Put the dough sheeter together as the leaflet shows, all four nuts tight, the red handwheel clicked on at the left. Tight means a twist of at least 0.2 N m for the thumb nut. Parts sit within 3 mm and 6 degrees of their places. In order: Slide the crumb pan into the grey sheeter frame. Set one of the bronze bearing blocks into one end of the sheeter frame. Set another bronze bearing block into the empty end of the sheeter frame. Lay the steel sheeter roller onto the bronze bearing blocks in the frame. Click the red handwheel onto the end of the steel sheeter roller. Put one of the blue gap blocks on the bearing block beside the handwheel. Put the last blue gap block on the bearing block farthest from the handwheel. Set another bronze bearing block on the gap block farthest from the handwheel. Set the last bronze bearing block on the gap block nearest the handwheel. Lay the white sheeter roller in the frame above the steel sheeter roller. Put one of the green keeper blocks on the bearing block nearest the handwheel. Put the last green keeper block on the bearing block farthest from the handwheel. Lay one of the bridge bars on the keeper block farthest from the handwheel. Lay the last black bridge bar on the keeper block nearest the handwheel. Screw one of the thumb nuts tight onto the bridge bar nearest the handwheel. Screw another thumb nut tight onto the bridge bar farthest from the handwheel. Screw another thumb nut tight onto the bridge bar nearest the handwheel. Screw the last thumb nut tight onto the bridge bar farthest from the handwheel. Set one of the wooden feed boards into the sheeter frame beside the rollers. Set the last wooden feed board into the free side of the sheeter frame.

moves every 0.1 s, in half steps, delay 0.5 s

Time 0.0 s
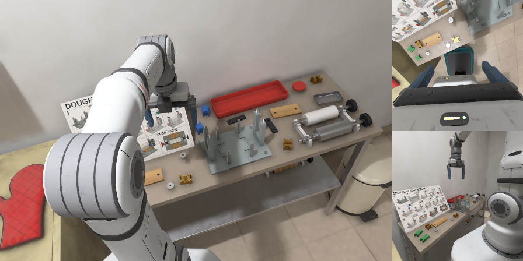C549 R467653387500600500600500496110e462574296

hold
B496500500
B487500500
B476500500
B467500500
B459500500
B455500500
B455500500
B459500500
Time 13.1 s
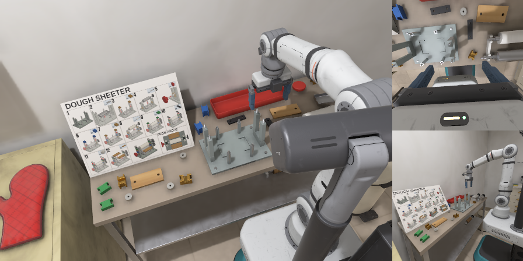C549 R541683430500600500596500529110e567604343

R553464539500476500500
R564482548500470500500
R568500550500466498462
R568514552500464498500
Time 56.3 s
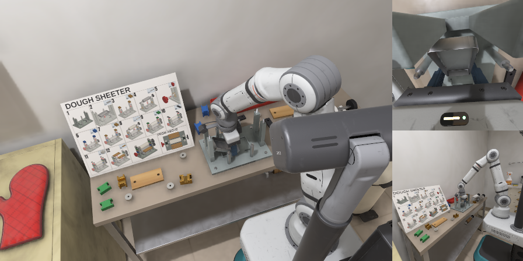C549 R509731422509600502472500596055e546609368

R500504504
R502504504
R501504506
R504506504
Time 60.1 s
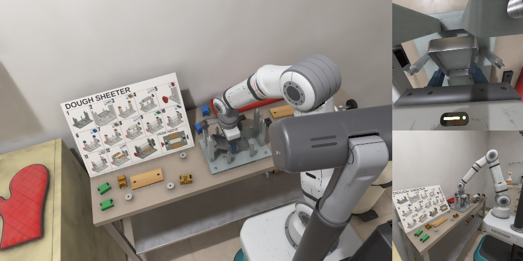C549 R508731424504600499472502596055e547609370

R500504498
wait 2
R500506500
R502506498
R500506498
R498504498
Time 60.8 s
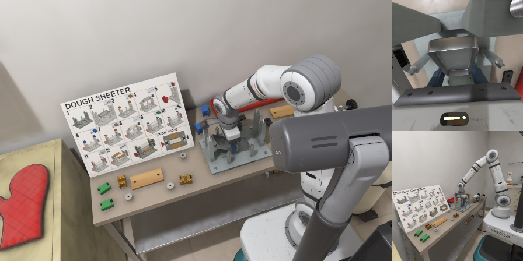C549 R508731424504600500472501596055e547609370

R498504500
R500506500
R502506502
hold
R502504502
R504504500
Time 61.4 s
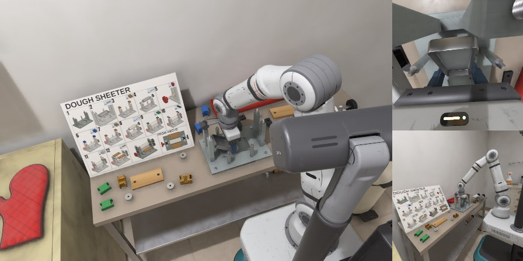C549 R508731424504600500472501596055e547609369

R504506498
R502506496
R500504494
R499504494
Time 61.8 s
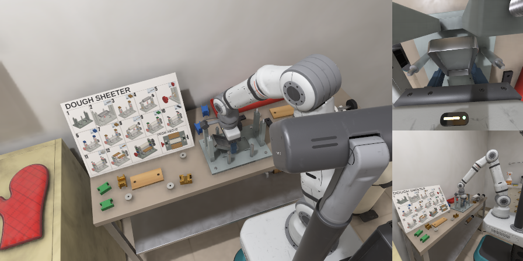C549 R508731424504600500471501596055e547609370

R496506496
hold
R496506500
R494504501
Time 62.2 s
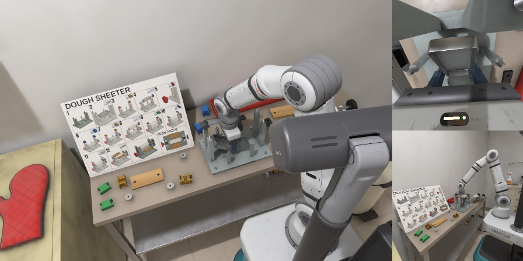C549 R509731424504600500471501596055e547609369

hold
R496506504
R500506504
R502506504
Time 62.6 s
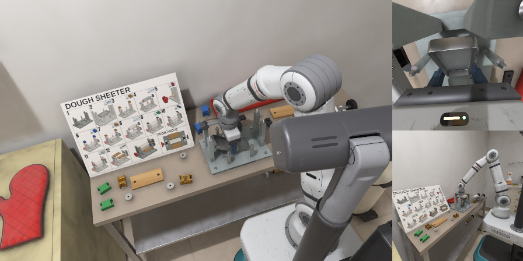C549 R508731423504600500472501596055e547609369

R504504504
R504504502
R506506502
R506506500
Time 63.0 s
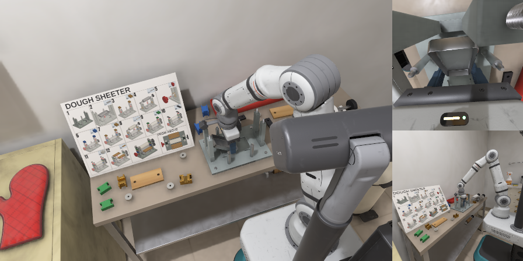C549 R508731424504600500472501596055e547609370

R504504496
R504504496
R504506496
R504506494
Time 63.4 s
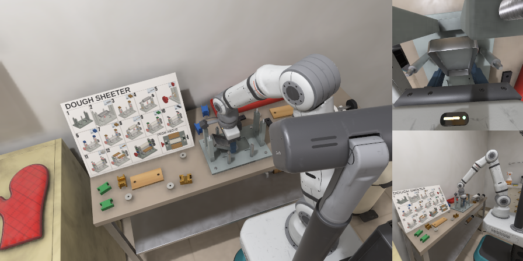C549 R508731424504600500471501596055e547609370

hold
R500504494
hold
R499506494
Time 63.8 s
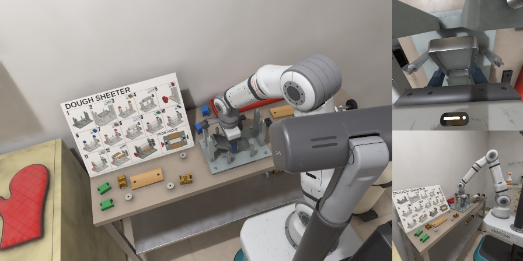C549 R509731424504600500471501596055e547609370

hold
R498506496
R496504496
R494504496
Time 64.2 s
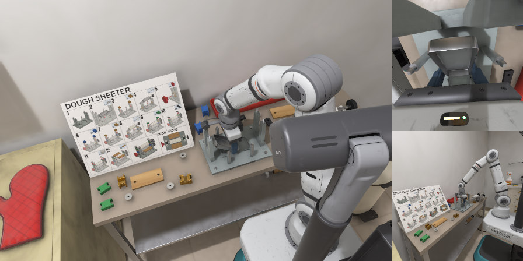C549 R509731424504600500471501596055e548609369

R496506498
R496506500
hold
R494506501
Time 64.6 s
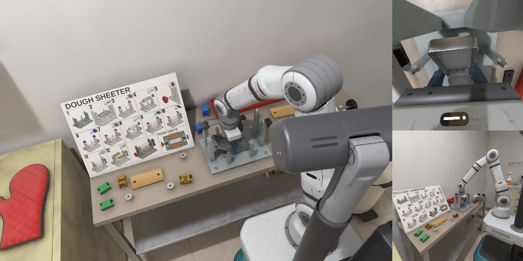C549 R509731423504600500472501596055e547609369

hold
R496504504
hold
R496506502
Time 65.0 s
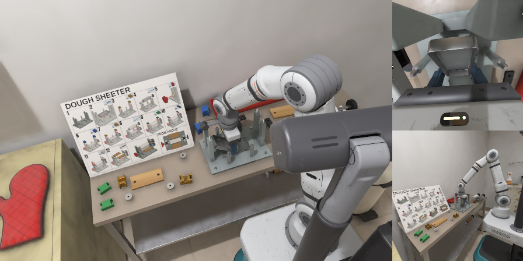C549 R508731423504600500472501596055e547609369

R498506502
R500506504
R500504504
R500506504
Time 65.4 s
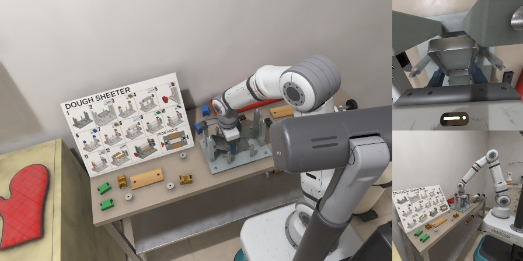C549 R508731423504600500472501596055e547609369

R502506504
R504504504
R504504504
hold
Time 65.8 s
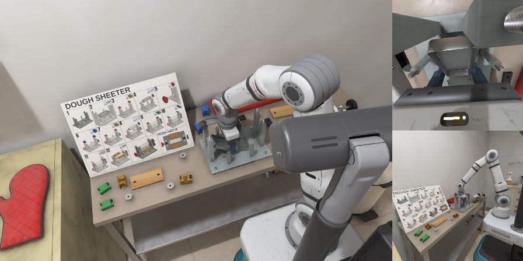C549 R507731424504600500472501596055e547609370

R504506500
hold
R504506500
R506504500
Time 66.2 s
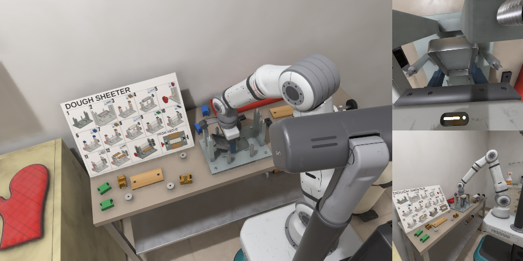C549 R508731425504600500471501596055e547609370

R506504499
R506506497
hold
R502504494
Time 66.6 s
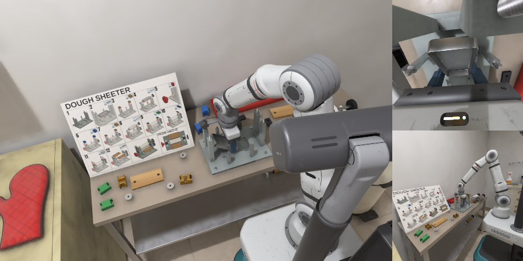C549 R508731425503600500471501596055e547609370

hold
R502506494
hold
R502506494
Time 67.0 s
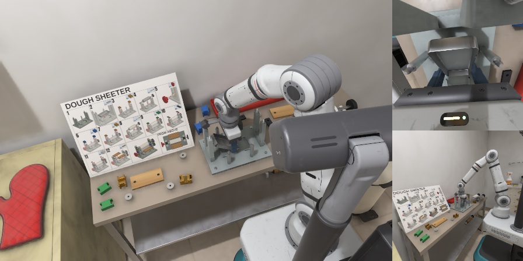C549 R509731425503600500471501596055e547609370

hold
R500504494
R500504494
R500506494
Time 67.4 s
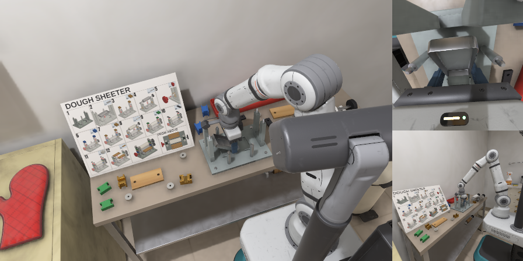C549 R509731424504600500471501596055e547609369

R499506494
hold
R496504496
hold
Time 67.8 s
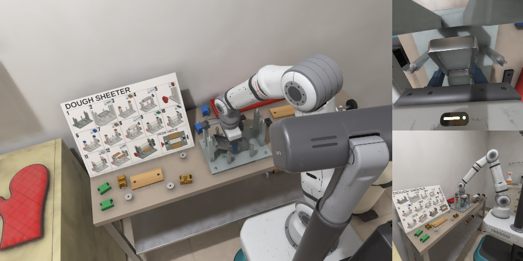C549 R509731424504600500471501596055e548609369

R496506496
R496506498
hold
R496504500
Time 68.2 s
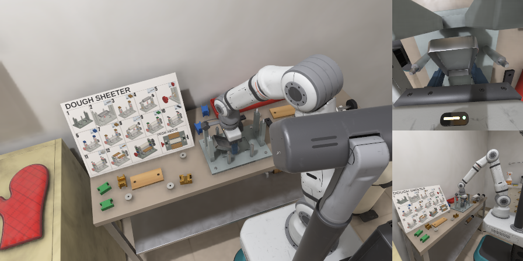C549 R509731423504600500472501596055e548609369

R494504500
R494506500
R494506500
hold
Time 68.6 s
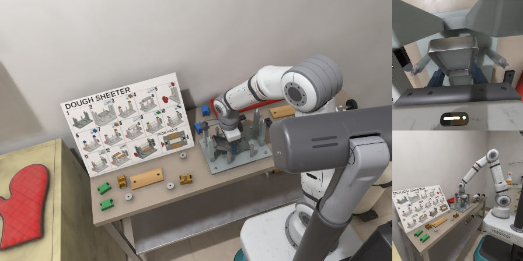C549 R509731423504600500472501596055e547609369

R496504502
R496504504
R496506502
R498506502
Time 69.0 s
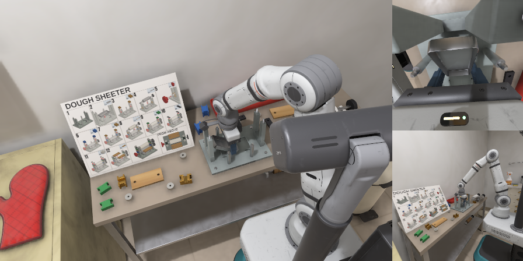C549 R508731423504600500472501596055e547609369

hold
R500504504
R498506504
R498506504
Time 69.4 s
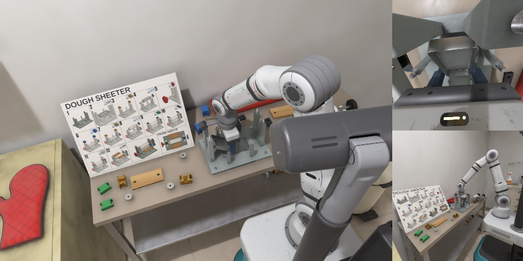C549 R507731423504600500472501596055e547609369

R500506504
R502504504
R502504504
R502506504
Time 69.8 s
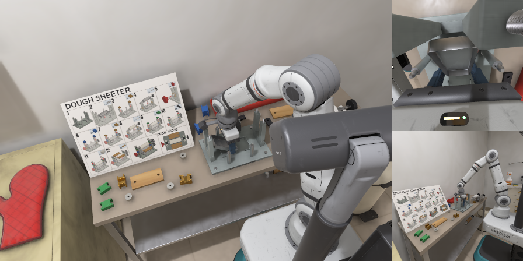C549 R507731424504600500472501596055e546609370

hold
R504504502
R504504502
R504506502
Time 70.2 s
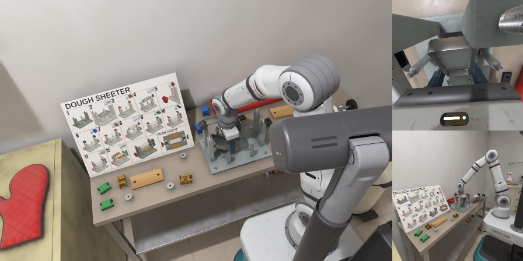C549 R507731424504600500471501596055e546609370

R504506502
R504504500
R504504500
R506506499
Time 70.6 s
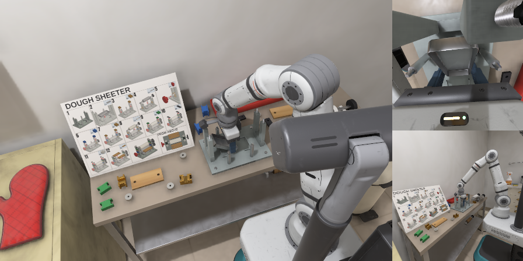C549 R508731425504600500471501596055e547609370

hold
R504504496
R504504496
R504506496
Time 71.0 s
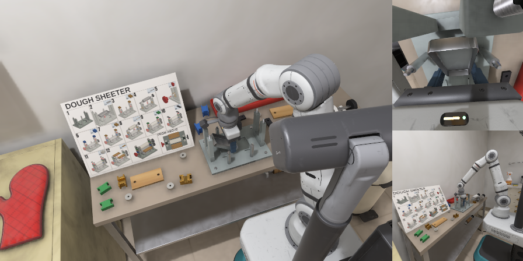C549 R508731425504600500471501596055e547609370

R502506496
R504506494
hold
R502504494
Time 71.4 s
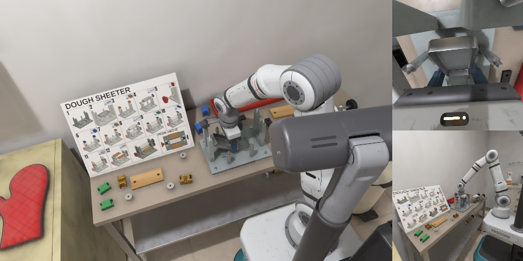C549 R509731425504600500471501596055e547609370

hold
R500506496
R500506494
hold
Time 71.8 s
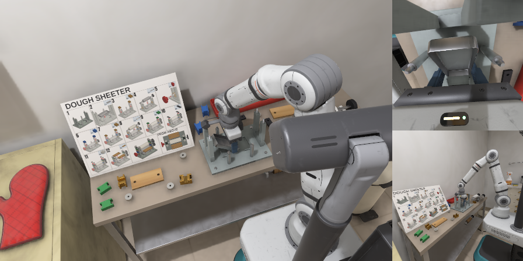C549 R509731424504600500471501596055e547609370

R499504494
hold
R498506496
R498506496
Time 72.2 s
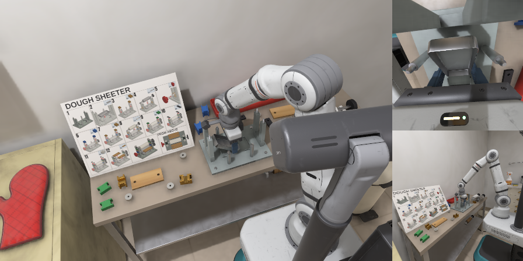C549 R509731424504600501471501596055e548609369

hold
R496504496
R496504496
R496506496
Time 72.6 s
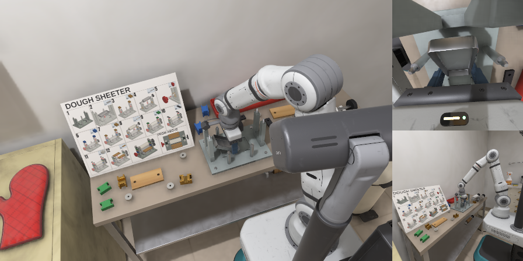C549 R509731423504600500472501596055e548609369

R496506498
hold
R494504498
R494506500
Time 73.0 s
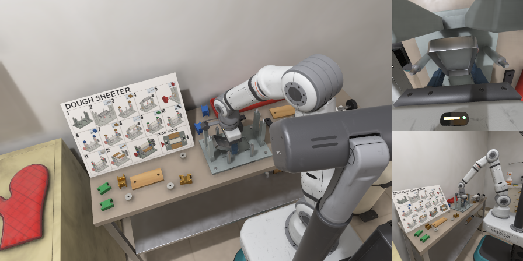C549 R509731423504600500472501596055e548609369

hold
R496504502
R496504504
R496506504
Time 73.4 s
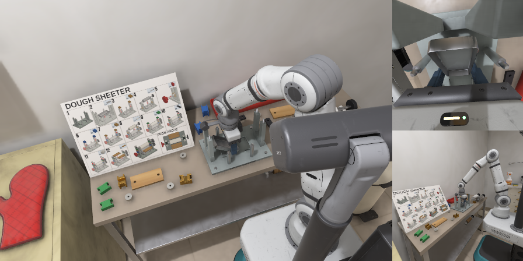C549 R508731423504600500472501596055e547609369

R498506504
R498506506
R500504506
hold
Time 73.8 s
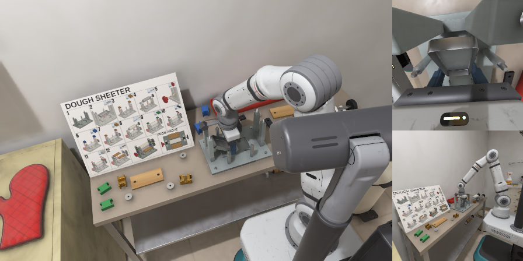C549 R508731423504600500472501596055e547609369

R504506502
hold
R506504500
R506504500
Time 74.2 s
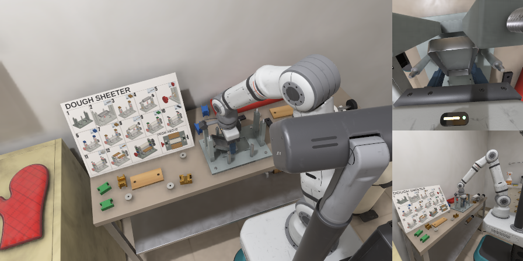C549 R507731424504600500472501596055e547609370

R506506499
R504506496498502500500
R502506496498506500500
R500504496498504500500
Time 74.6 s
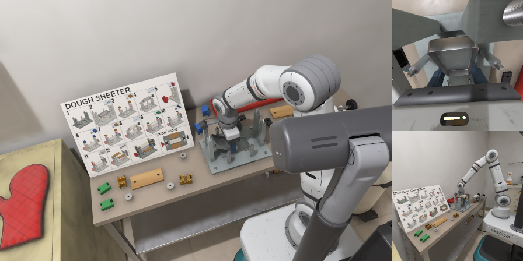C549 R508731424504600500471501596055e547609370

R500506496498496498500
R500506498498492500500
R500504498
R498504498496500500500
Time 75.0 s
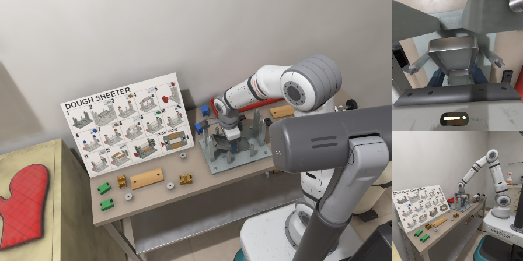C549 R508731424503600500472501596055e547609369

R500506498498502500500
hold
R500504498498502502500
hold
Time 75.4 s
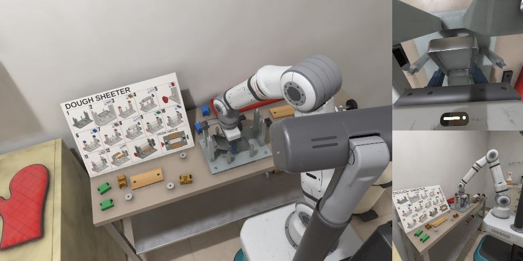C549 R509731424504600501470501595055e547609369

R500506498498506500500
R500506500498508500500
R498506500
R500504498498498500500
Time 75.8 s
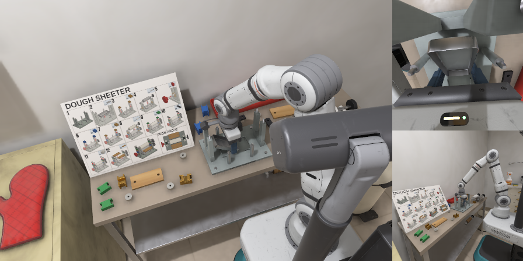C549 R508731424504600501471500596055e547609369

R500506500498494500500
R498506500498494500500
R498504502498500500500
R498504502498506502500
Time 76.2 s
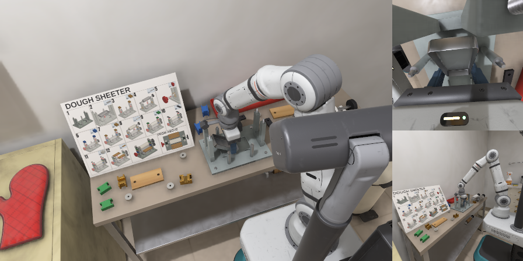C549 R508731424504600500475501597055e547609369

R498506502498506502500
R498506502498500500500
R502506502498494500500
R502504502498492500500
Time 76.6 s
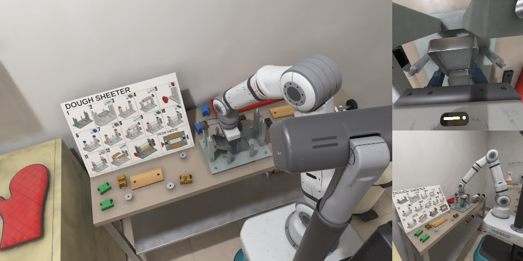C549 R508731424504600500472501596055e547609369

hold
hold
R500498500500502500500
R500498500500506500500
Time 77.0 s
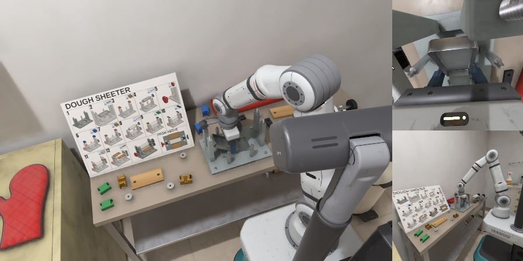C549 R508731424504600500474501596055e547609370

R498500498
R498502496500504500500
hold
hold
